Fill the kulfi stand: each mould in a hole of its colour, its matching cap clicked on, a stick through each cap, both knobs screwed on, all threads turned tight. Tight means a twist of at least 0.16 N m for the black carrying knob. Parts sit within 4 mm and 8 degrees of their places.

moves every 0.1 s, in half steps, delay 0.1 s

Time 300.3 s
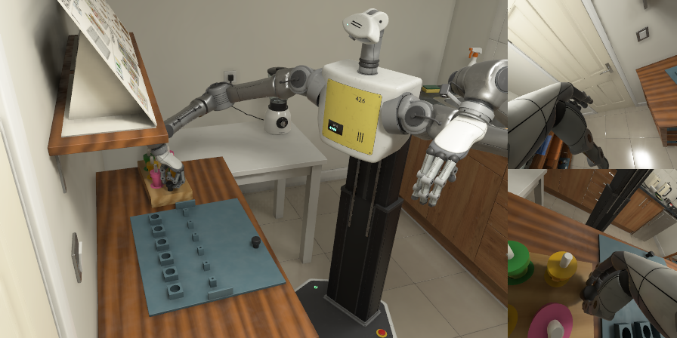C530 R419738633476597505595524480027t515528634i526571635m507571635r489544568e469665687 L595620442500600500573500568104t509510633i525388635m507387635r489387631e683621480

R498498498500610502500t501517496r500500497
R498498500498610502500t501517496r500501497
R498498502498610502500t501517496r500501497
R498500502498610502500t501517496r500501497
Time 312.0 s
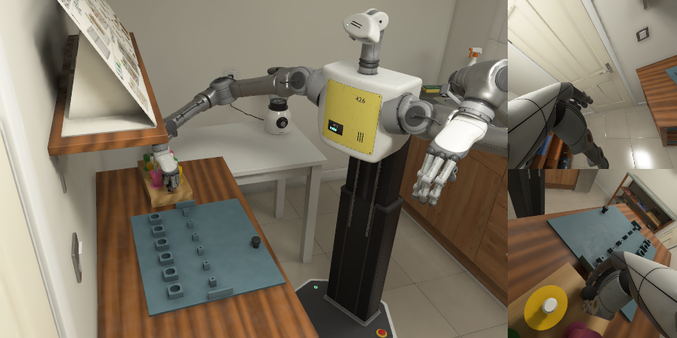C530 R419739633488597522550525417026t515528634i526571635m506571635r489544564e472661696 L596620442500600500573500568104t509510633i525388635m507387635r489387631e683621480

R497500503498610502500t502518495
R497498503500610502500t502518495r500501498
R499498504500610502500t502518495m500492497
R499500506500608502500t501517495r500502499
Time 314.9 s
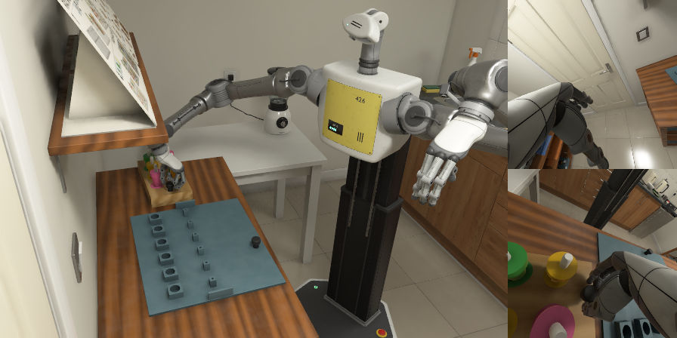C530 R419739633475597500597525496035t514525634i526576636m507576635r489544570e468661687 L596620442500600500573500568104t509510633i525388635m507387635r489387631e683621480

R502500502502462500500t500501500i500496500m500495500
R502498500t500499500i500501500m500498500
R502498500502516500500t500506499i499497499m500498499r500500499
R502498500502540500500t501514497i499494498m500496498r500500497
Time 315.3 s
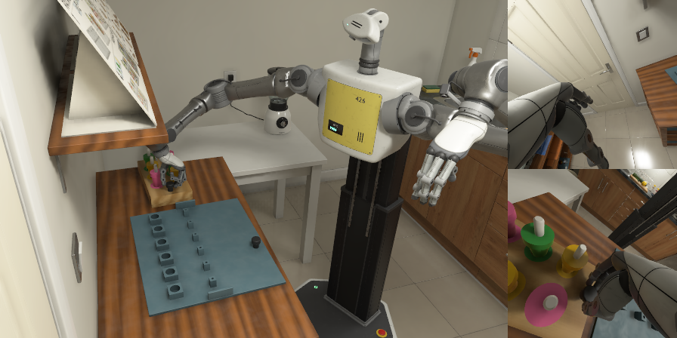C530 R420739633477597493593524527030t514526634i526572636m507572635r489543571e467661685 L596620442500600500573500568104t509510633i525388635m507387635r489387631e683621480

R500500498500570500500t502519495i499491498m500493497
R500500498500594500500t502518495r500500497e508498518
R500498498500606500500t501517496i499491498r500500497
R500498498500610500500t501517496r500500497
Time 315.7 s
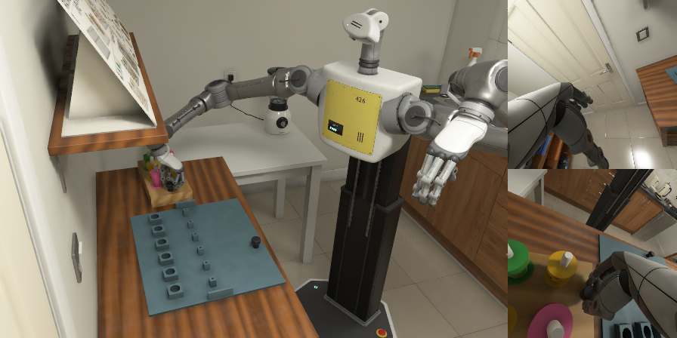C530 R419739633476597505595524481026t515529634i526571635m507571635r489543568e468661687 L596620442500600500573500568104t509510633i525388635m507387635r489387631e683621480

R500500500498612502500t501517496r500500497
R498500500498610502500t501517496r500501497
R498498502500610502500t501517495r500501497
R498500502500610502500t501517495r500501497
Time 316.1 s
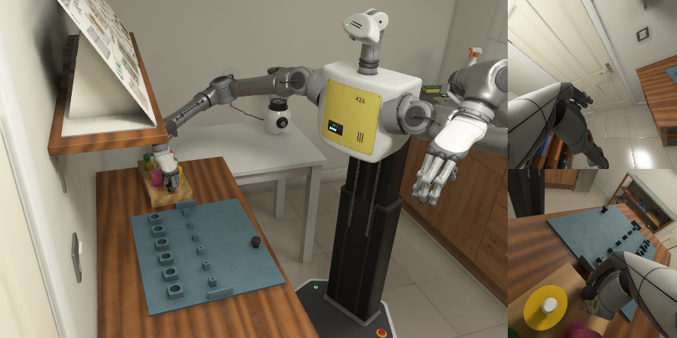C530 R419739633488597521550525417026t515528634i526571635m507571635r489544564e472660696 L596620442500600500573500568104t509510633i525388635m507387635r489387631e683621480

R499500504498610502500t501517495
R499500504498610502500t501517495r500501498
R499500504500610502500t501517496
R501500504500608502500t501517496r500502499
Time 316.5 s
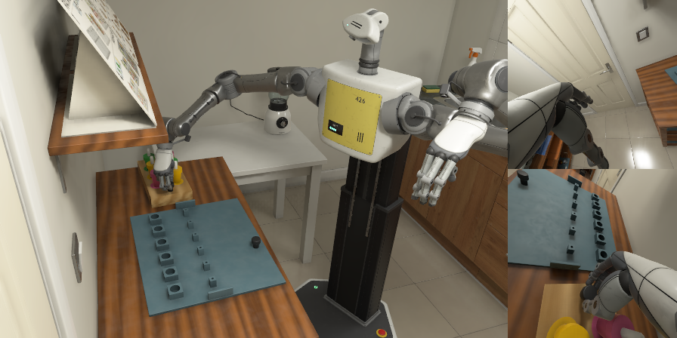C530 R419739633508597524473525407026t515529634i526571635m507572635r489545561e478658705 L596620442500600500573500568104t509510633i525388635m507387635r489387631e683621480

R501500504500590502500t501516496
R503500505500566502500t501514496i498492498m499494498
R503500503502538500500t500506498i499497499m500497499r500499500
R504500501502512500500t500499500i501500500m501500500
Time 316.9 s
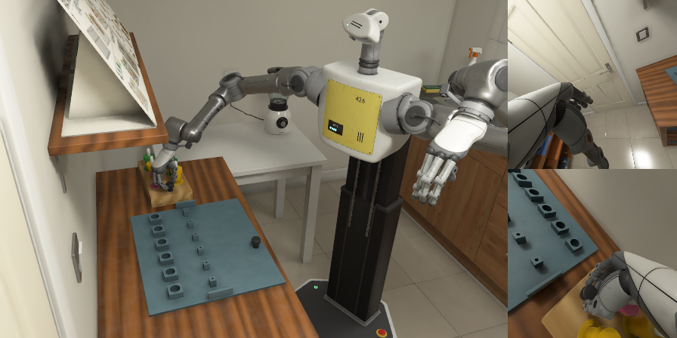C530 R419739633520597513419524446026t515529634i526572636m507572635r489547560e482663708 L596620442500600500573500568104t509510633i525388635m507387635r489387631e683621480

R504500501502484500500i501500500m500501500
R506500501500460500500i500501500m500501500
R506500499500432500500t500499500i499501500m500501500
R506498499500406500500t500498500i499502500m500502500
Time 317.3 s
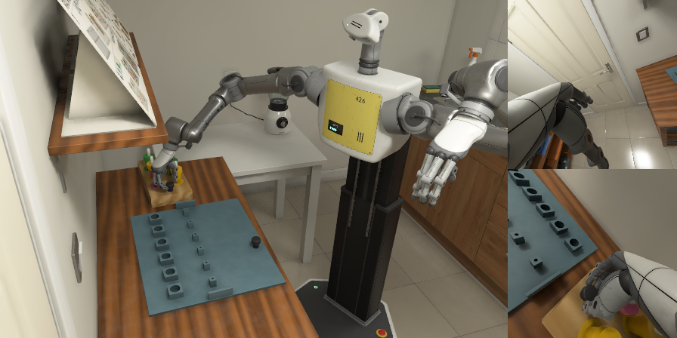C530 R419739633518597517430524433030t515527634i527574636m507574635r489546560e480660708 L596620442500600500573500568104t509510633i525388635m507387635r489387631e683621480

R506498499500392500500t500497500i500503500m500503500
R506496499500390500500
R506496499500390500500i500501500
R508496502500388498500r500499505
